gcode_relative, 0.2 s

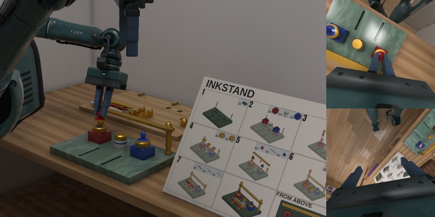R 332 -117 401, 0 0 -100, 0 100 0, 110. L 309 340 107, -21 -30 -93, -83 56 0, 13. Base. Camera 213 -1132 613, 17 93 -32, 98 -17 3

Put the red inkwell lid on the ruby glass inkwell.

T2 G91 G1 X-0.6 Y-0.7 Z-2.9 A-0.3 B-0.4 C0.0 S0.4
